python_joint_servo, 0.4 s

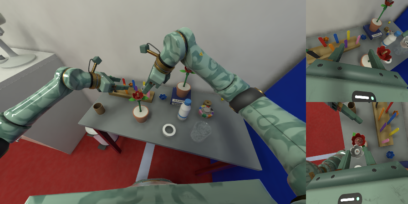R joints 72 20 -54 104 -142 110 -38, 470 5 284, 13 49 -86, 97 -26 0, 38. L joints 53 47 -48 107 -124 58 -22, 556 134 241, 51 -65 -56, -79 -62 0, 73. Torso joints 374. Base. Camera 131 -4 584, 65 -4 -76, -6 -100 0
right.servo_j([1.250, 0.354, -0.941, 1.814, -2.470, 1.912, -0.666])
right.gripper.move(0.038)
left.servo_j([0.933, 0.821, -0.838, 1.873, -2.163, 1.013, -0.386])
left.gripper.move(0.073)
torso.move(0.374)
base.move(0.000, 0.000, 0.000)

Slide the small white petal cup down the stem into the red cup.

right.servo_j([1.262, 0.287, -0.969, 1.729, -2.487, 1.878, -0.667])
left.servo_j([0.933, 0.821, -0.838, 1.872, -2.162, 1.013, -0.387])
